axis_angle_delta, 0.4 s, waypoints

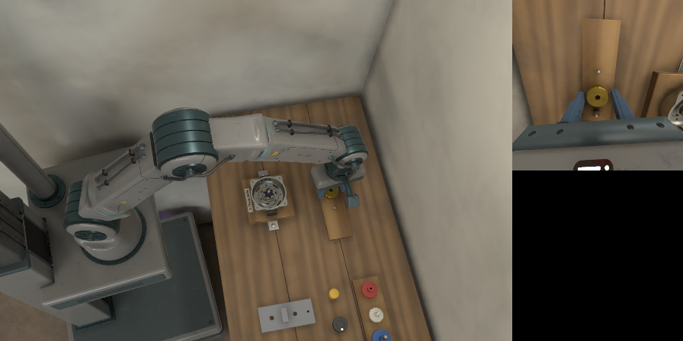R 589 -69 890, 0 -1 -100, -100 -2 0, 46. Camera 279 -464 2053, 12 39 -91, 96 -28 1

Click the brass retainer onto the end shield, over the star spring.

position: 0.0 0.0 -0.2; rotation: 0.14 -0.98 0.13 0.1; gripper: 0.6
